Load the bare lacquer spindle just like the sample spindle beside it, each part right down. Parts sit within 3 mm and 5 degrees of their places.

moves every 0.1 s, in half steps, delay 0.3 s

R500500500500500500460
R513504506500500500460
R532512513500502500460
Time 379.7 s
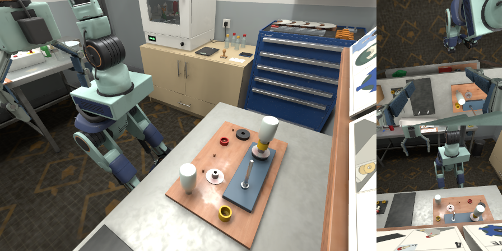C539 R427554340500600501541500591138e410464424

R500500500500500500460
R481492493500498500460
R488496496500500500469
R503500501500500500500
hold
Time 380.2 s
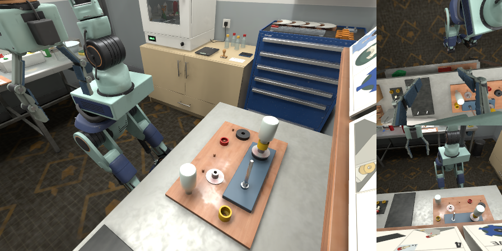C539 R428554341499600500542500591099e410464424

hold
R514500496
R538502485500502500500
R568504480
R594508480500502500500
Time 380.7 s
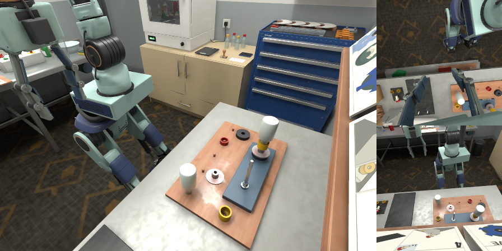C539 R429554340500600501541500591075e411464423

R604512488
R609516496499504498500
R608518509
R606522517499504498500
R606526525
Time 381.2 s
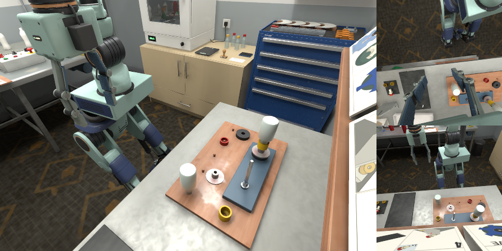C539 R454556336499600501544500590075e427463416

R602526530501502497500
R601528535501504497500
R597532540
R596534546499504498500
R594534547499504498500
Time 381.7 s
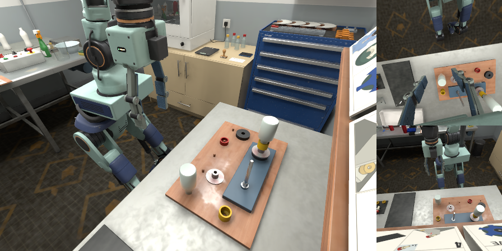C539 R482563343499600500547500588075e440465414

R591536549501504497500
R590540552501504497500e554516510
R587540554502504499500
R583542556
R581544555499502498500
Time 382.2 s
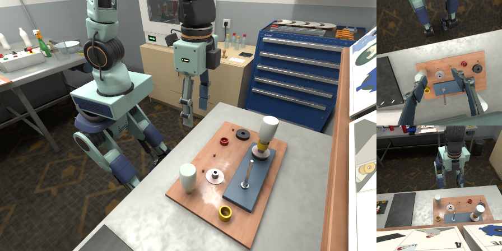C539 R509573356500600500550500587075e454469415

R581548560499504498500
R578550559501504497500
R576552558501504497500
R570556557
R570564557501502497500
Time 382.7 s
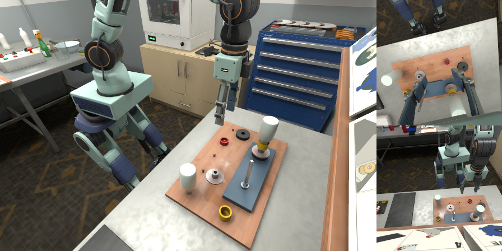C539 R529585371499600500552500585075e467474418

R561570551
R554576546501502497500
R535568532e543540515
R516548514
R505526504
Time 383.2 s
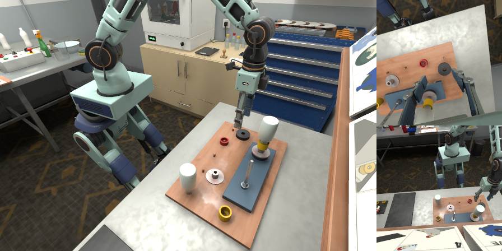C539 R549605387500600500555500584075e485487423

hold
R499502498500502500500
R499500498
hold
R500512496
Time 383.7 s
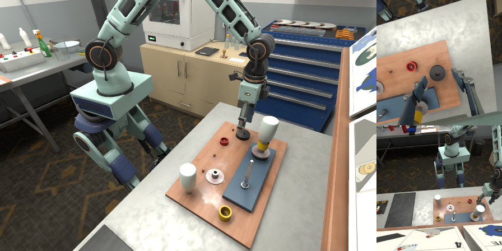C539 R552612389500600500555500583075e489491424

R498532489
R498542489498500501500
R500536496
R502522499
R500508500
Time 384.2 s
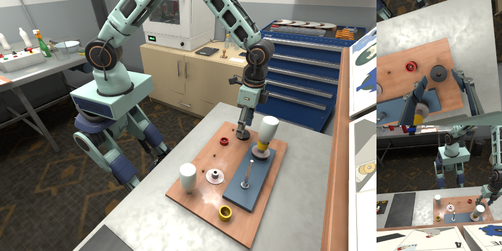C539 R551618387500600500556500583075e492494423

hold
R500500500500500500472
R500500500
hold
hold
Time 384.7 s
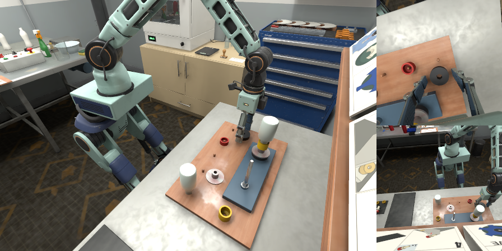C539 R551620387500600500556501583075e493496423

hold
hold
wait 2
R494482502
R485462503
R470442493
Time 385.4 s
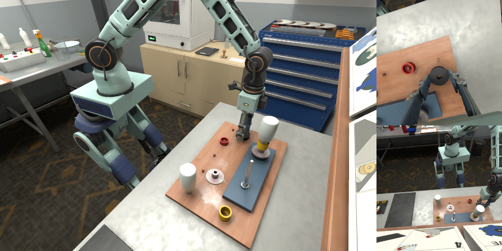C539 R551620387500600500556501583053e493496423

R458432479
R458432456501498502500
R465438437501496502500
R474446422
R482452416500496500500
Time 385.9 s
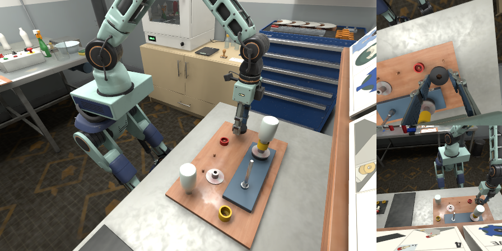C539 R545609385500600499556500583053e485487423

R488454410
R491458408498496501500
R496464408498494501500
R499468406500494500500e514520458
R502472406
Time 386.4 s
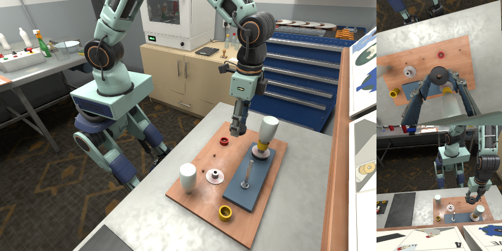C539 R538593362500600500553500585053e479483412

R503474405499496498500
R504484414
R505492430499498498500
R504504457498498501500
R501510480498498501500
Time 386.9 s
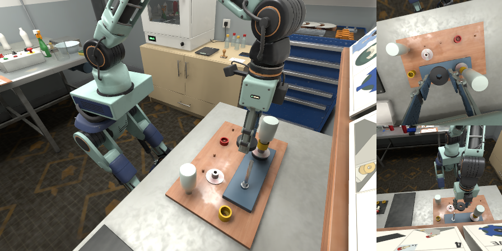C539 R538585339500600500549500587053e482489400

R502508496
hold
R500500500
hold
R500502500
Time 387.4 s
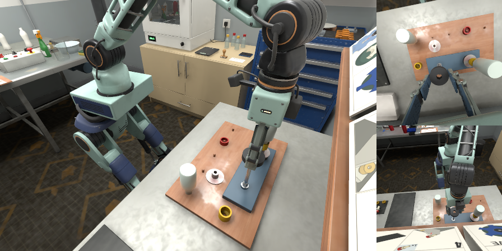C539 R539585328499600500547500588053e484494393

R500508500
R499514503500502500500
R499522503
R498528501
R500542500
R500554500
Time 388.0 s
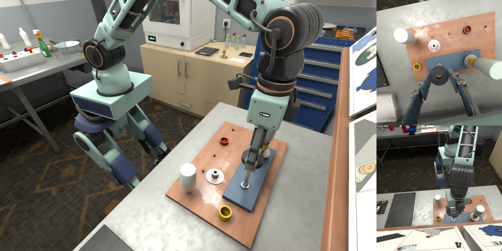C539 R539588328499600500548500588053e485494393

R500560500
R500558500
R500554500
R500554500
R500542500
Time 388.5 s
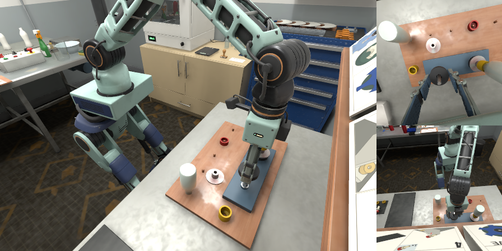C539 R539603328499600500548501588053e488499391

R500528500
R501520502
R500518500
R500510500
hold
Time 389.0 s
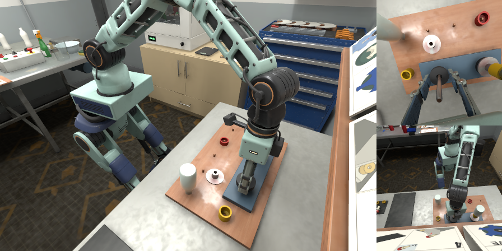C539 R539612328500600500548500588053e490503390

hold
R500502500500500500515
hold
hold
hold
hold
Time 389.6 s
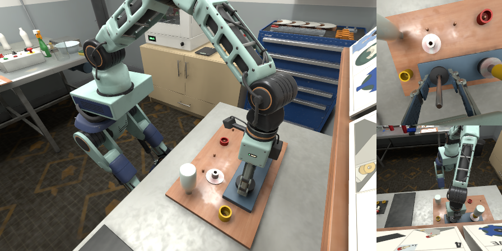C539 R539614328500600500548501588053e491504389

hold
R493494504
R481488512
R462482522500502500500e483464525
R442478532
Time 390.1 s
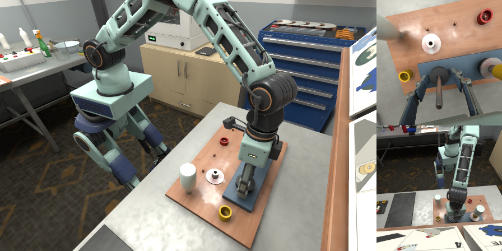C539 R538614329499600500548501588068e490503390

R433474536500504500476
R433472536500506500500
R447482529501506502500
R467496519501506502500
R484512508501506502500
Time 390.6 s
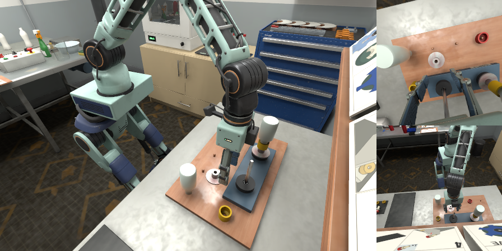C539 R525609336500600499550500586063e484492396

R495520503501506502500
R498520501
hold
hold
hold
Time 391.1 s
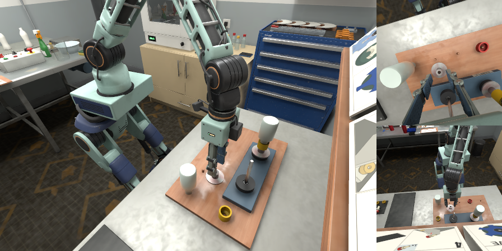C539 R519610340500600500555500584044e480488399

R500522500
R500542500
R500544500501500502500
R500532500
R500516500
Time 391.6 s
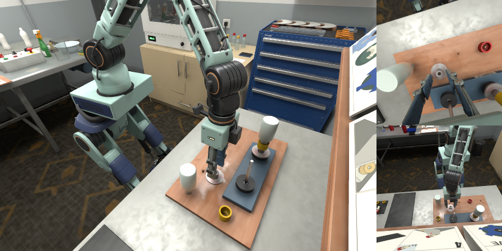C539 R518614340500600500555500584044e481489398

R500504500
hold
R500500500500500500472
hold
hold
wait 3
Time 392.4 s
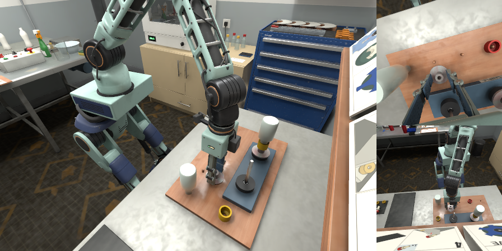C539 R519620340499600500555500584044e484492396

hold
hold
hold
hold
R500476500
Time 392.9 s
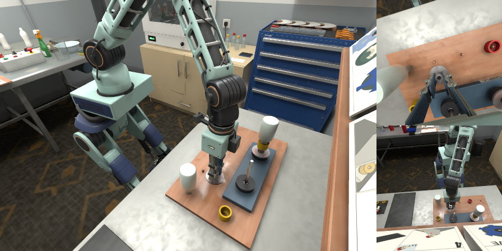C539 R519620340499600500555500584020e484492396

R502450499
R508422497
R515406493e478472526
R525396487500500500500
R536402482
R551414472
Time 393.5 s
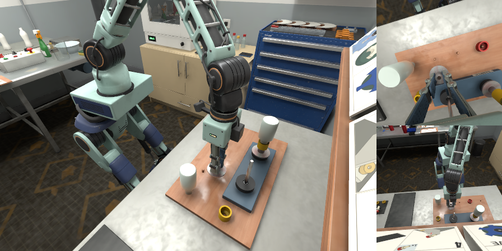C539 R520604339499600500555500584020e479486400

R561428466
R564456463
R559486467
R539510480
R515518490
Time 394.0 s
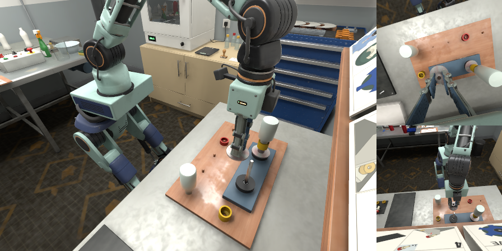C539 R532583332499600500555501583020e479487399

R505512497
hold
hold
R500500500
hold
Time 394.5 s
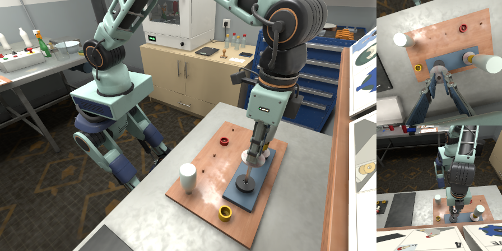C539 R539585328499600500555500583020e485494394

R500508500
R498514501
R498520501
R500524500
R500536500
R500548500
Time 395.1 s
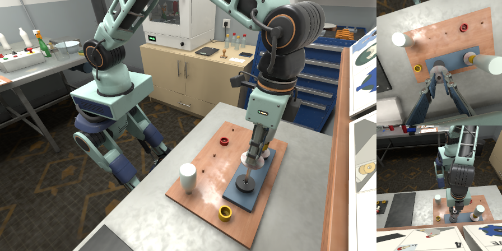C539 R539588328499600500555501583020e485495394

R500554500
R500556500
R500554500
R500554500e517520496
R500542500e513518499
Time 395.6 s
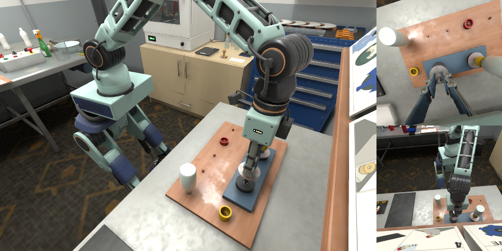C539 R539599328499600500555501584020e487498392

R500528500e509512499
R500512500
hold
R500502500
hold
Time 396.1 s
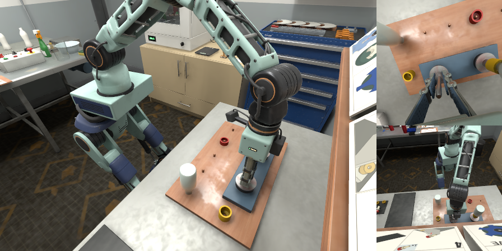C539 R539610328499600500555500584020e491503391

R500502500500500500516
hold
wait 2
R498502501
R482496509
R462490519
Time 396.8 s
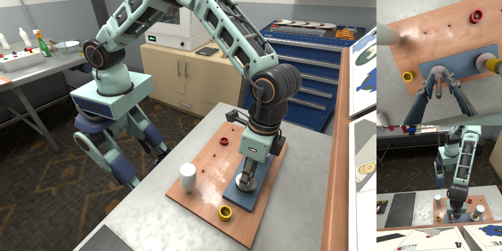C539 R539610328499600500555501584036e491503391

R440482522
R423482516
R429484496
R447486470501500502507
R469490441501500502500
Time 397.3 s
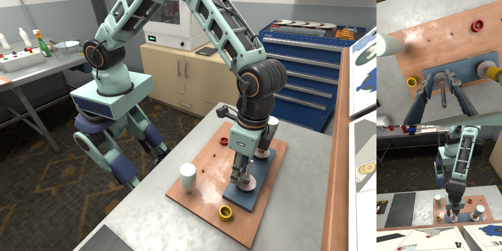C539 R529608332500600500555501584036e484493395

R490496421
R507508415
R518520420
R516526447
R508524476
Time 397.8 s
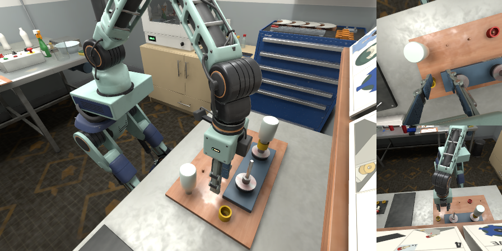C539 R519605319499600500555500584043e482497385

R503514493
hold
hold
hold
R502522499
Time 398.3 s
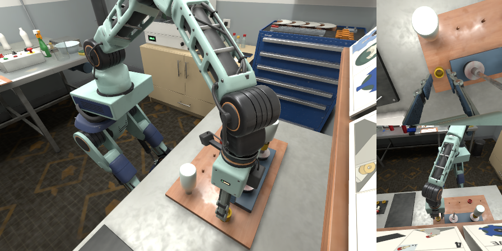C539 R521611309499600500555500584043e484504379

R502542499
R500544500
R499532498
R499518498
R500506500
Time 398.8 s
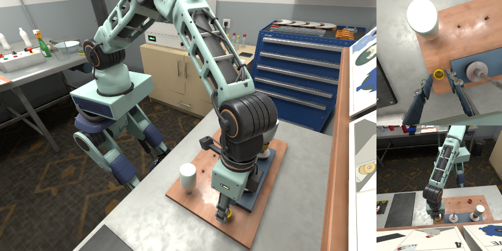C539 R522615309499600500555500584043e485506378

hold
R500498500500500500484
R500500500
hold
hold
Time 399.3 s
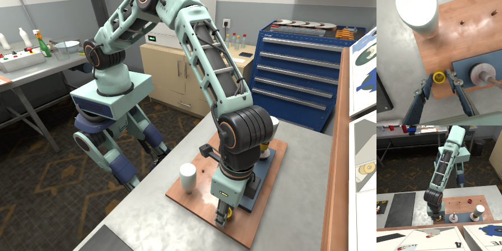C539 R522619309499600500555500584043e486508377

hold
R500500500500500500495
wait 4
R500478500e502492511
R501452502
R505424508
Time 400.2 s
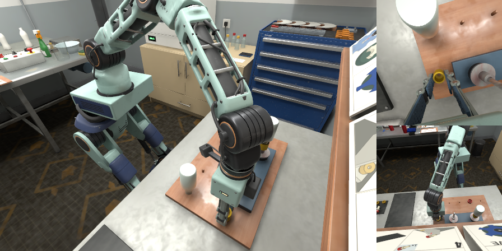C539 R522619309499600500555500584032e486508377

R510410512
R520400520
R528406532
R539418546
R548434552
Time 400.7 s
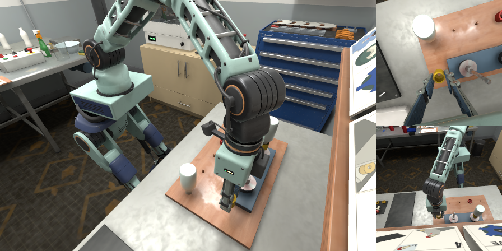C539 R524599311500600500555501583032e483499383

R554456558
R551478558
R535498539
R516512518
R505512504
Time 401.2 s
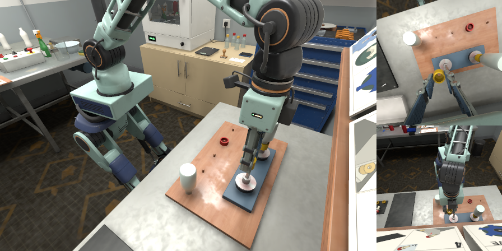C539 R537583326499600500555501583032e484494393

R501504502
hold
hold
R500506500
R498514501
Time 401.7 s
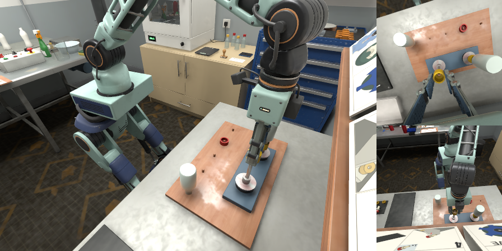C539 R539585328499600500555500583032e485494394

R498522501
R500526500
R500538500
R500548500
R500554500e514518500
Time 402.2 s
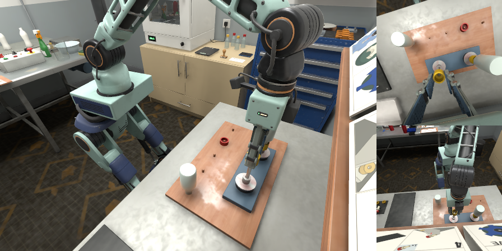C539 R539588328499600500555501584032e485495394

R498552501
R500542500
R500528500
R500514500
R500504500
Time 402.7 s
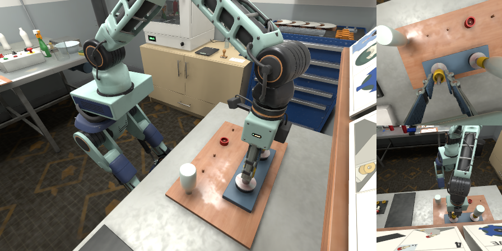C539 R539602328499600500555501584032e488499393

hold
hold
R500502500500500500515
hold
hold
hold
